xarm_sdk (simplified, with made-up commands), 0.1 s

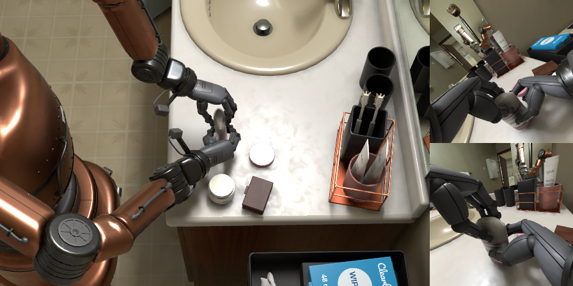R 557 16 52, 0 86 -50, 100 0 -1, 20, tips 13 24 104, 21 56 105, 9 57 105, -8 34 53. L 556 17 97, 20 -26 -95, -98 -3 -19, 19, tips 14 -23 105, 18 -55 106, 3 -56 105, -11 -53 102. Camera 561 -659 1312, -1 45 -89, 100 -1 -2
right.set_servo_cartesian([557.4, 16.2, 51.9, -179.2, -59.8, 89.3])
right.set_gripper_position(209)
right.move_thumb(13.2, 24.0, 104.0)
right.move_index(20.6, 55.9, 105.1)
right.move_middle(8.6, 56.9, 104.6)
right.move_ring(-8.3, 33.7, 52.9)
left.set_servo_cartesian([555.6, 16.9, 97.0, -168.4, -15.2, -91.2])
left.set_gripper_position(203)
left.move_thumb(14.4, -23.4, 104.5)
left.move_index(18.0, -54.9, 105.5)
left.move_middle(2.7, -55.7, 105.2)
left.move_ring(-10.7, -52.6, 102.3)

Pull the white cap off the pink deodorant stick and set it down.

right.set_servo_cartesian([557.1, 15.5, 46.7, -179.0, -59.7, 89.1])
right.set_gripper_position(53)
right.move_thumb(19.5, 65.6, 79.1)
right.move_index(17.0, 32.1, 95.1)
right.move_middle(4.6, 34.0, 93.8)
right.move_ring(-8.3, 33.7, 51.5)
left.set_servo_cartesian([556.0, 17.0, 105.5, -168.2, -15.3, -91.2])
left.set_gripper_position(43)
left.move_thumb(19.1, -66.1, 78.0)
left.move_index(16.4, -27.6, 92.5)
left.move_middle(3.5, -40.1, 99.2)
left.move_ring(-9.8, -45.4, 99.7)
